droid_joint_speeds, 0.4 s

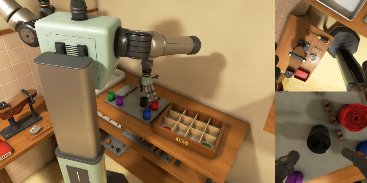R joints 75 45 -107 107 -66 -18 -74, 435 -220 120, 1 1 -100, -72 -69 -1, 66, tips 0 -44 145, 23 103 129, 0 40 146, -23 99 133. L joints 0 129 16 129 -73 38 -130, 373 374 506, 0 0 -100, 0 -100 0, 126, tips 0 76 145, 23 -74 147, 0 -74 147, -23 -74 147. Torso joints 926. Base. Camera -703 -396 951, 80 16 -58, 22 -97 4

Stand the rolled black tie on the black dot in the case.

[-0.05, -0.05, -0.01, -0.07, 0.05, -0.02, -0.01, 0.48, 0.000, 0.000, 0.000, 0.000, 0.000, 0.000, 0.000, 0.000, 0.000, 0.000, 0.000, 0.000, 0.00, 0.00, 0.00, 0.00, 0.00, 0.00, -0.01, 0.00, 0.000, 0.000, 0.000, 0.000, 0.000, 0.000, 0.000, 0.000, 0.000, 0.000, 0.000, 0.000, 0.000, 0.000, 0.000, 0.000]
